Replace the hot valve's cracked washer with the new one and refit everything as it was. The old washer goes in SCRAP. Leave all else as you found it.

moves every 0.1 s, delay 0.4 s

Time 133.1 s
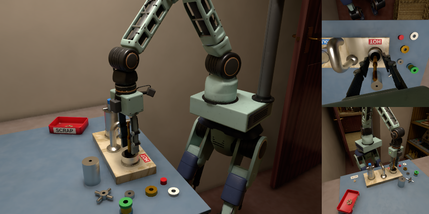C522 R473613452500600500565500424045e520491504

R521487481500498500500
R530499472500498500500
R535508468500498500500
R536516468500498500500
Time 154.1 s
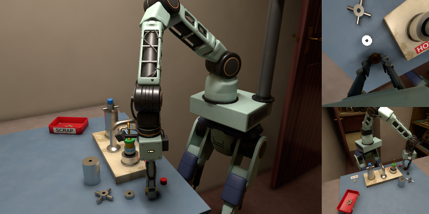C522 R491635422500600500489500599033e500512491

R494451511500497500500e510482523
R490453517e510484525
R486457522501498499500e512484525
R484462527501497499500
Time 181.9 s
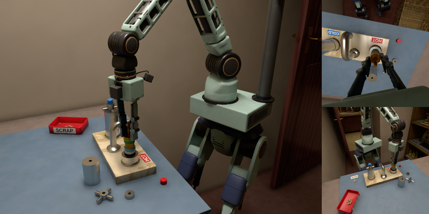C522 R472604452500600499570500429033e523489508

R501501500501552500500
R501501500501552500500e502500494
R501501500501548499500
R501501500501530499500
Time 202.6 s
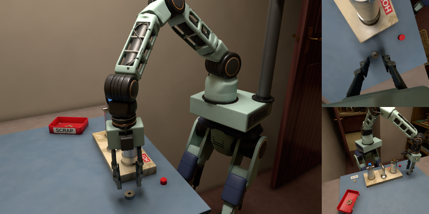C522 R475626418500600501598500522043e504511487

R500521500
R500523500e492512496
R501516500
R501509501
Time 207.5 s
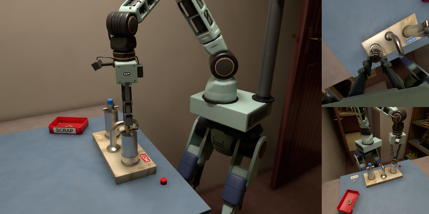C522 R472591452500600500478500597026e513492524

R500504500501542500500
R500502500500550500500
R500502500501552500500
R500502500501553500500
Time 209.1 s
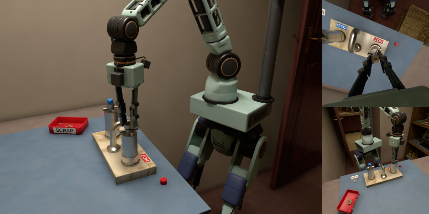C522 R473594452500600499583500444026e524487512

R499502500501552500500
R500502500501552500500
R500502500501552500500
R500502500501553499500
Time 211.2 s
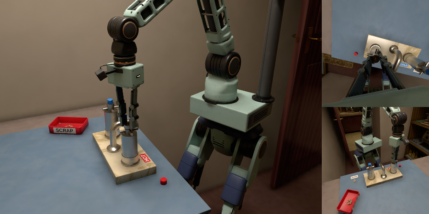C522 R472594452500600500417500556028e533486503

R500500499499451500500
R500500500499447500500
R500499501500446500500
R500499500500446499500
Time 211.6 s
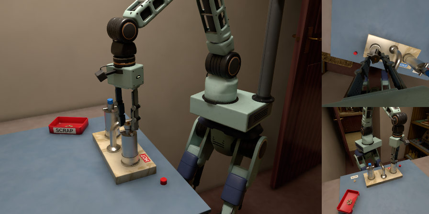C522 R472595452500600500413500550039e532486503

R500500499499445499500
R500501500499446500500
R500500501500446500500e493501508
R500499500500446500500
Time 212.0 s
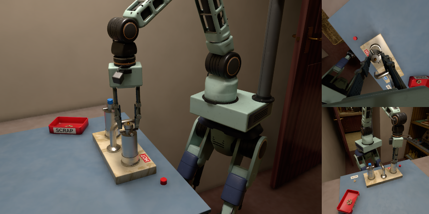C522 R472595452499600500403499475039e531486505

R499500500499446499500
R501500500500445499500
R500500500500445500500
R500500500499446500500
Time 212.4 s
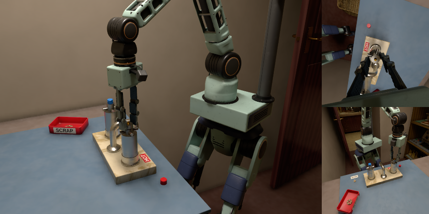C522 R473595452500600500453500412039e529486507

R500500500499446499500
R500500500500446499500
R500500500500446500500
R500500500499446500500e492502509
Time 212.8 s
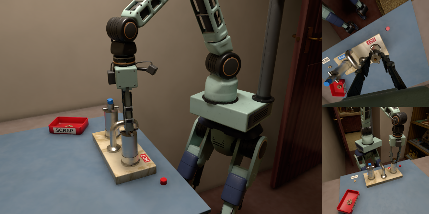C522 R472595452500600500522500403039e526487510

R500500500499446500500
R500500500500446500500
R501500500500446500500
R500500500499446500500
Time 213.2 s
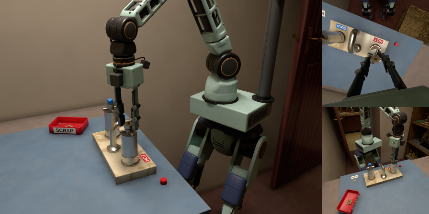C522 R472595452500600500592500460039e524488512

R500500500499446499500
R500500500500446499500e487506511
R500500500500447500500
R499499500499446500500
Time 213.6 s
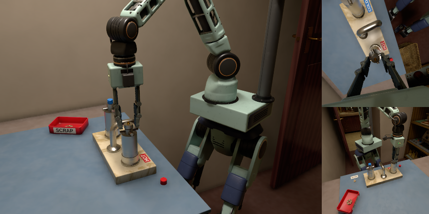C522 R472594452500600500595500530039e520489516

R500500500499445500500
R500500500499446500500
R500500500500459500500
R500500500500480500500
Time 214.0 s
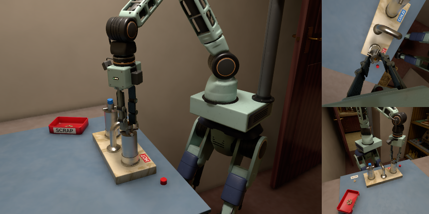C522 R472594452500600500534500594039e515491520

hold
hold
R500500500500501500460
hold
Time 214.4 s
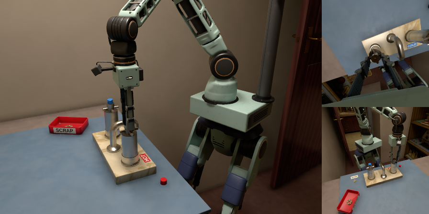C522 R472594452500600500460500592039e511493524

R500500500500500500500
hold
hold
hold
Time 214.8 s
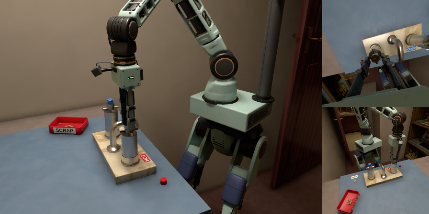C522 R472594452500600500456500590036e510494525

R500500500500504500500
R500500500500523500500
R500500500501543500500
R500500500501552500500e510494490
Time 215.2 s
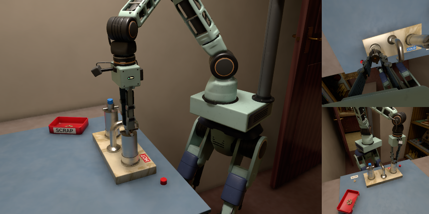C522 R472594452500600500456500590028e510494525

R500500500501554500500
R500500500501554500500
R500500500501553500500
R500501500502554500500
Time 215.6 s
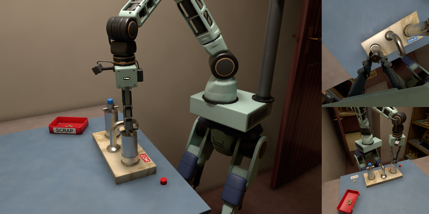C522 R472594452500600500489500599028e513492522

R500501500502555500500
R500501500501555500500
R500501500501554499500
R500501500501554499500
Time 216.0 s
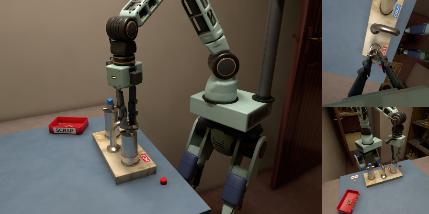C522 R472594452500600499557501582028e518489518

R500501500501554500500e504500494
R500501500501554500500
R500501500501554499500
R500501500501554500500
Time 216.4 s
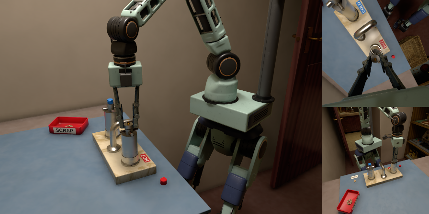C522 R472594452500600499600500504028e522488514

R500501500501554500500
R500501500500555500500
R500501500501554500500
R500501500501553500500
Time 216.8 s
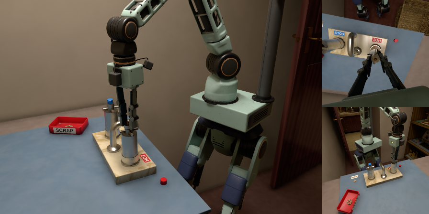C522 R472594452500600500571500429028e525487511

R500501500501555501500
R500501500501555501500
R500501500501554500500e502500496
R500501500501554500500
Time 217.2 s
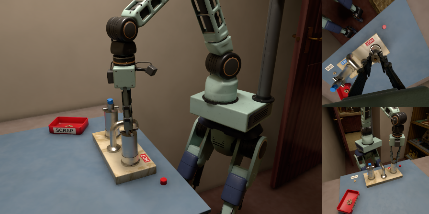C522 R472594452500600500497500400028e527487508

R500501500501554500500
R500501500501554499500
R500501500501555499500
R500501500501554499500
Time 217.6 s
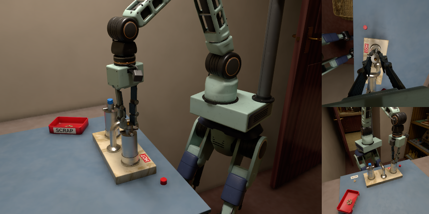C522 R472594452500600499424499435028e530486506

R500501500501551500500
R500501500501531500500
R500501500501511499500
hold
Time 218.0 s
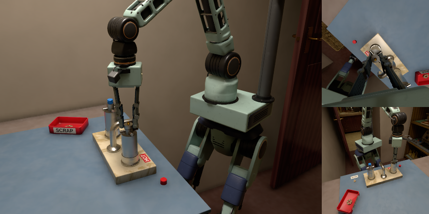C522 R472594452499600499401499511028e532486504

hold
R500501500500499500511
hold
hold
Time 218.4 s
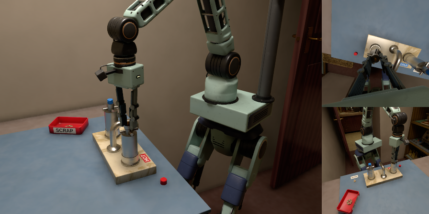C522 R472595452500600500418500557028e533486502

hold
R500499500500496500500
R500500500499477500500
R500500500499457500500
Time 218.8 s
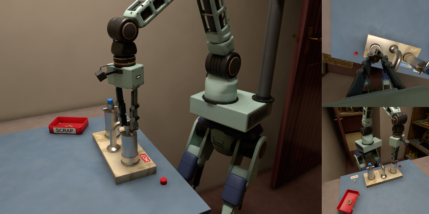C522 R473595452500600500417500556036e533486502

R500500501500448500500
R500500500500446499500e493500507
R500500500500446499500
R499500500499446500500
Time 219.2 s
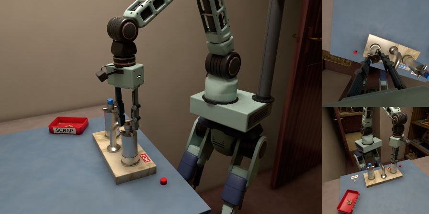C522 R472595452500600500414500550039e533486503

R500500500499446500500
R500500500499446499500
R500500500500445499500
R500500500500445500500
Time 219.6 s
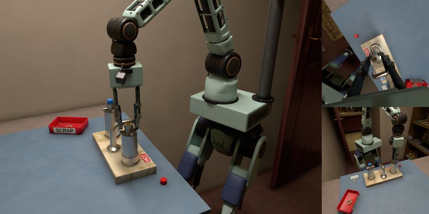C522 R472595452500600500406500465039e530486505

R501500500499446500500
R500500500499447500500
R499500500500446500500e492502508
R500500499500446500500
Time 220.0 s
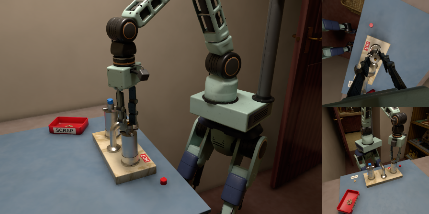C522 R472595452500600500462500408039e528487507

R500500500500446499500
R500500500500445499500
R500500500499445499500
R500500500499446500500
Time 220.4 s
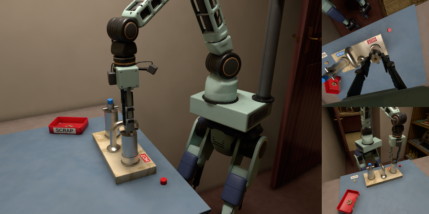C522 R472595452500600500542500409039e526487510

R500500500499447500500
R500500500500446500500
R500500500500446500500e490504510
R500500500499446500500
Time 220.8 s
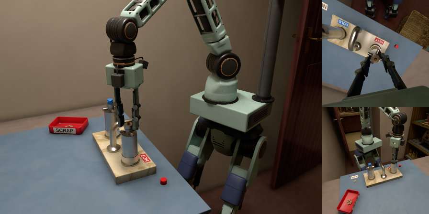C522 R472595452500600500595500470039e523488513

R500500501499446499500
R500500500500447500500
R500500499500446500500
R500500500500446500500
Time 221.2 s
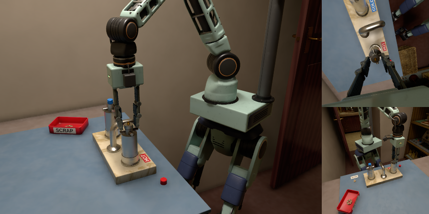C522 R472595452500600500592500540039e519489516

R500500501499446500500
R500500500499450499500e485508514
R500500500500468500500
R499500500500489500500
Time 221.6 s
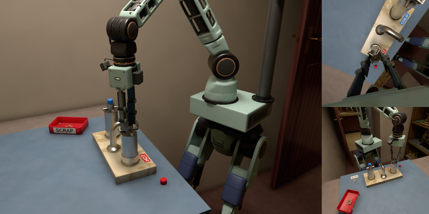C522 R473595452500600500524500597039e515491520

hold
hold
R500500500500501500461
hold
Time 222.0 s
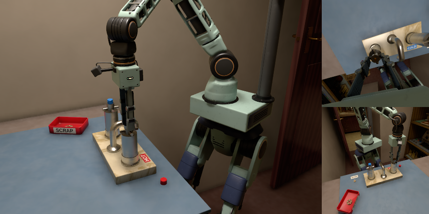C522 R472595452500600500460500592039e510494525

hold
hold
hold
hold
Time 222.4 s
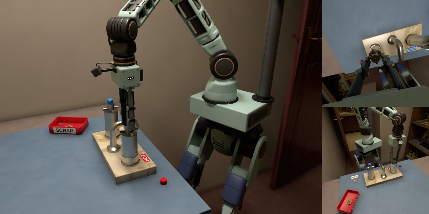C522 R472595452500600500456500590038e510494525

R500501500500504500500
R500501500500523500500
R500501500501543500500
R500501500501552500500
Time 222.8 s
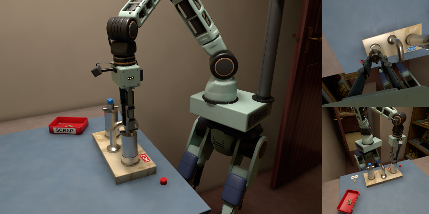C522 R472594452500600500457500590028e510494525

R500501500501554500500
R500501500501554500500
R500501500501554500500
R500501500502554500500
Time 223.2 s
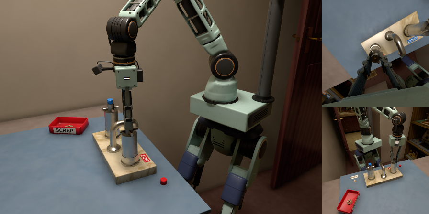C522 R472594452500600500489500599028e513492523

R500501500502553500500e505498492
R500501500501554499500
R500501500500555499500
R500501500501555500500
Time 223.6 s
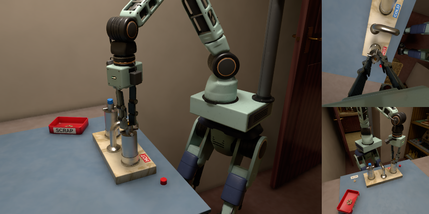C522 R472594452500600499566501575028e519489518

R500501500501554499500
R500501500501554500500
R500501500501554500500
R500501500501554500500
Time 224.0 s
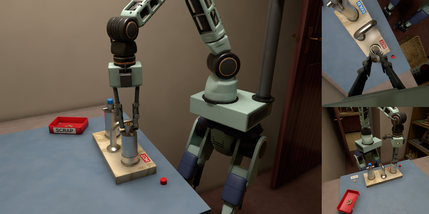C522 R472594452500600500600500504028e522488514

R500501500501554500500
R500501500501555500500
R500501500501555500500
R500501500501555500500e503500496
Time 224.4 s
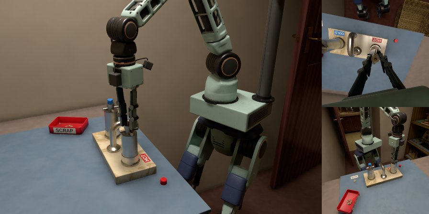C522 R472595452500600500571500430028e525487511

R500502500502554500500
R500502500502554500500
R500502500502554500500
R500502500501553500500
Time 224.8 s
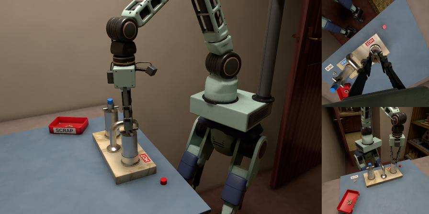C522 R472595452500600499497499400028e528486508

R500502500501554500500
R500502500501554500500
R500502500501554500500
R500502500501554499500
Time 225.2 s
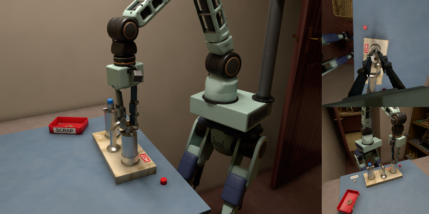C522 R472595452500600499424499435028e530486506

R500502500501551500500
R500501500501531500500e499501499
hold
hold
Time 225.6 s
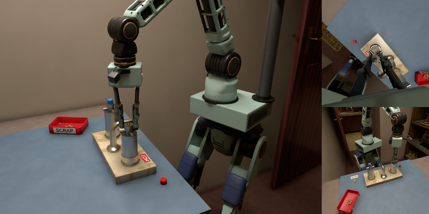C522 R472595452499600499401499511028e532486504

R500501500500500500500
hold
R500501500500500500511
hold
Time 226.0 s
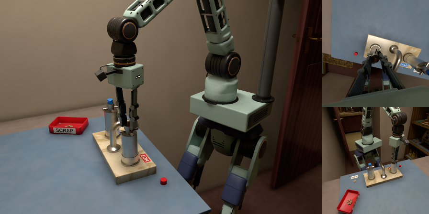C522 R472595452500600500417500556028e533486503

R500501500
hold
R500500500500496500500
R500500500500477500500
R500500500500457500500
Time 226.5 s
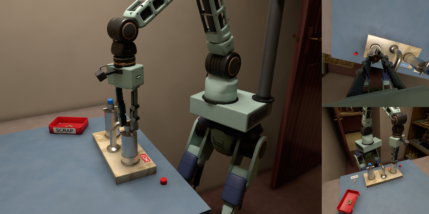C522 R472595452500600500417500556038e533486503

R500500500500447500500
R500500500500445499500
R500500500499446499500
R499500500499446500500
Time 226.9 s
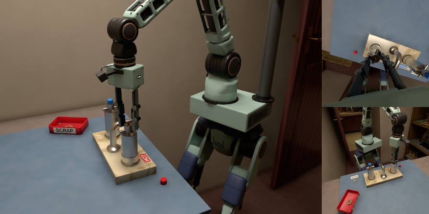C522 R473595452500600500410500544039e532486503

R500500500499445500500
R500500500500445500500
R500500500500446499500
R500500500500446499500
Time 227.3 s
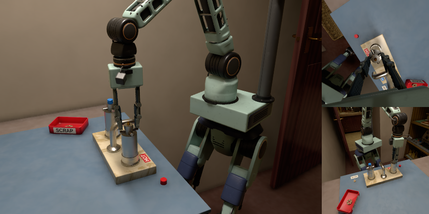C522 R472595452500600500406500465039e530487505

R500500500499446500500
R500500500499447500500e493501509
R500499500500446500500
R500500500500446499500
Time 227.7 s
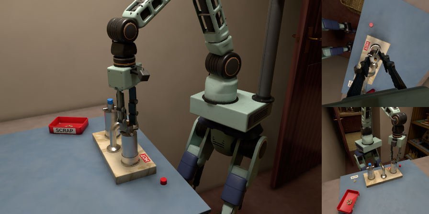C522 R472595452500600500462500408039e528487507

R501500500500446499500
R500500500499446500500
R500500500499446500500
R500500500500446500500
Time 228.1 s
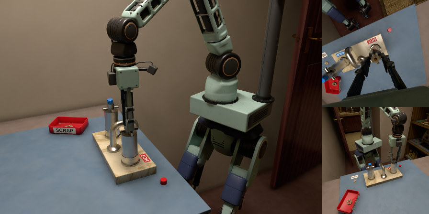C522 R472595452500600500542500409039e526487510

R500500500500445499500
R500500500500446499500
R500500500499446500500e490503510
R500500500499446500500
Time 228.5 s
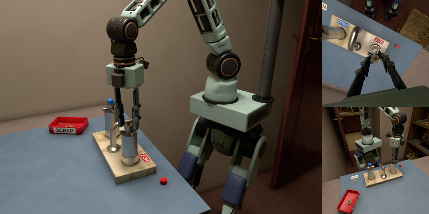C522 R472595452500600500591500459039e523488513

R500500501499446500500
R500501500500446500500
R500500500500445500500
R499500500499446499500
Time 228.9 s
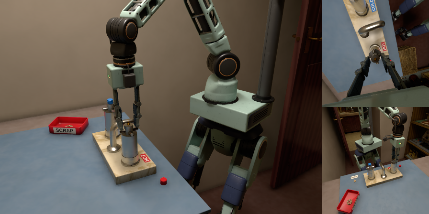C522 R473595452500600500587500549039e520489516

R500500500499447499500e485509513
R500500500500450500500
R500500500500469500500
R500500500500489500500
